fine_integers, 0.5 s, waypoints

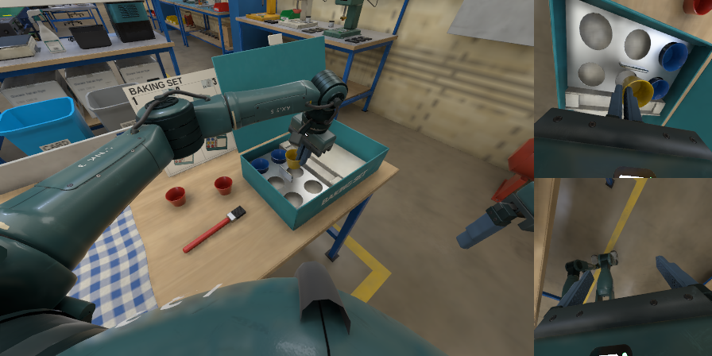R 321 -329 204, 1 0 -100, 0 -100 0, 110. L 552 6 134, 12 14 -98, 63 76 18, 5. Base. Head 12 46. Camera 108 16 504, 68 14 -72, 20 -98 0
32120,-32939,20414,-31395,30,-178,11000,55236,622,13427,10402,28854,2603,501,0,0,0,2012,8001

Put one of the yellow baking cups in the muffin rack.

32110,-32934,20420,-31388,32,-178,11000,55812,-4,11880,10383,28802,2597,427,-14,12,1,2018,8001
